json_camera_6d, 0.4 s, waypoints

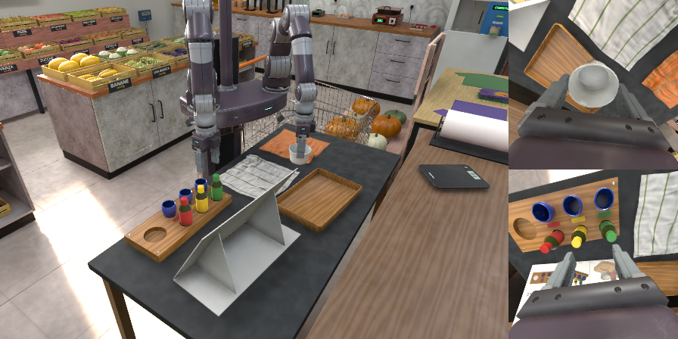R -162 -19 1188, -2 85 53, 55 -44 71, 69. L 176 -79 1297, -2 84 55, 10 -54 83, 85. Base. Camera 836, 2 -84 -54
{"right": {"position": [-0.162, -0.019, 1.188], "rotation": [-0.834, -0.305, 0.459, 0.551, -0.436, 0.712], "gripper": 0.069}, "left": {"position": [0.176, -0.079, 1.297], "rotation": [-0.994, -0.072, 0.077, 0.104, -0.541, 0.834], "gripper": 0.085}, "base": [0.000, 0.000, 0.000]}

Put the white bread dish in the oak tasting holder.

{"right": {"position": [-0.162, -0.018, 1.187], "rotation": [-0.834, -0.305, 0.459, 0.551, -0.435, 0.712], "gripper": 0.069}, "left": {"position": [0.121, -0.072, 1.255], "rotation": [-0.999, -0.042, 0.028, 0.046, -0.536, 0.843], "gripper": 0.075}, "base": [0.000, 0.000, 0.000]}
